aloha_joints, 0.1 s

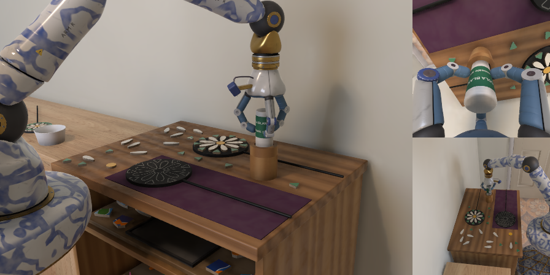R joints 29 38 -2 76 2 66 -77, 532 -270 105, 0 1 -100, 70 72 1, 39, tips 0 -30 133, 22 13 133, -23 13 133. Torso joints 489. Base. Camera -233 -760 391, 72 62 -31, 65 -76 -3
[0.501, 0.655, -0.037, 1.331, 0.034, 1.158, -1.345, 0.27, 0.000, -0.030, 0.133, 0.022, 0.013, 0.133, -0.023, 0.013, 0.133, 0.489, 0.000, 0.000, 0.000]

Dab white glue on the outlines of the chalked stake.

[0.501, 0.656, -0.037, 1.331, 0.034, 1.158, -1.345, 0.26, 0.000, -0.029, 0.133, 0.023, 0.014, 0.133, -0.022, 0.013, 0.133, 0.489, 0.000, 0.000, 0.000]
